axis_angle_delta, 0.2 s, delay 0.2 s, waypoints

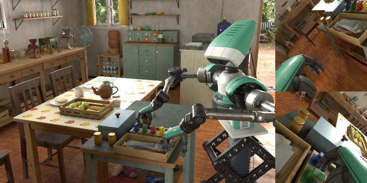R 513 -120 889, 4 -2 -100, 91 -41 5, 27, tips 15 26 124, 24 68 125, 6 68 125, -10 40 66, -22 39 59. L 413 417 1003, 0 -1 -100, -78 63 0, 57, tips 15 -11 124, 24 -83 125, 6 -83 125, -10 -40 66, -22 -39 59. Base. Camera 590 1484 1594, -2 -96 -29, -100 3 -2

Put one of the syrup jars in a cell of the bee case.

right position: -0.4 -2.5 4.3; rotation: 0.50 0.86 -0.05 0.3; gripper: 3.4; thumb: 0.0 -0.4 0.0; index: 0.0 0.4 0.0; middle: 0.0 0.4 0.0; ring: 0.0 0.0 -0.1; little: 0.0 0.0 0.0
left position: 0.0 0.0 0.0; rotation: -0.11 -0.11 -0.99 0.5; gripper: 5.6; thumb: 0.0 -0.1 0.0; index: 0.0 0.0 0.0; middle: 0.0 0.0 0.0; ring: 0.0 -0.1 0.0; little: 0.1 0.0 -0.1
base: 0.0 0.0 0.0
